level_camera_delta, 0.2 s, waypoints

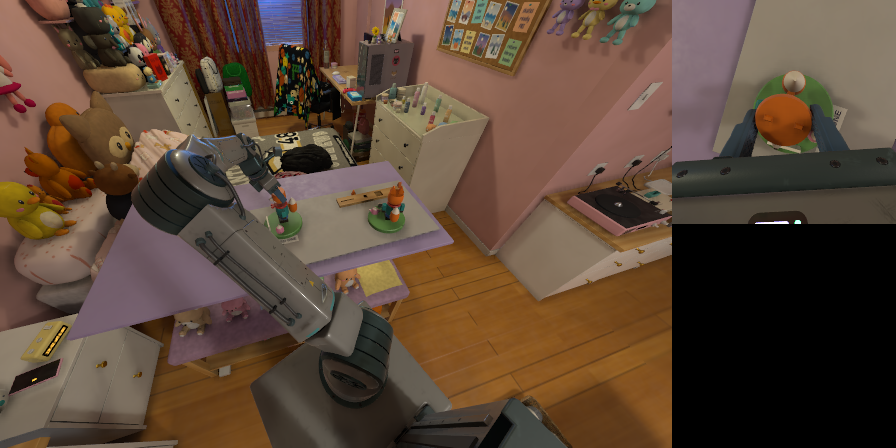R -209 524 630, 27 93 24, 66 0 -75, 54. Camera 681, 0 73 68, 100 0 0

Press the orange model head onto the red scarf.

R500506499500500500487
